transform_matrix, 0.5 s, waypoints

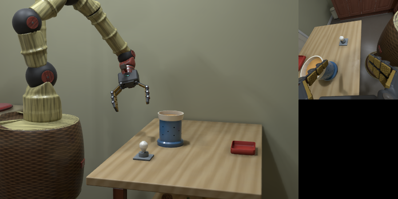R 395 130 1049, 17 -64 -75, -98 0 -22, 132. Camera 635 -1709 1404, -9 98 -17, 100 9 0
matrix: -0.137 -0.976 0.169 0.395 -0.770 -0.003 -0.638 0.130 0.624 -0.218 -0.751 1.049; gripper: 0.132

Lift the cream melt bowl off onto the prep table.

matrix: -0.435 -0.898 0.066 0.414 -0.828 0.370 -0.421 0.139 0.353 -0.238 -0.905 1.034
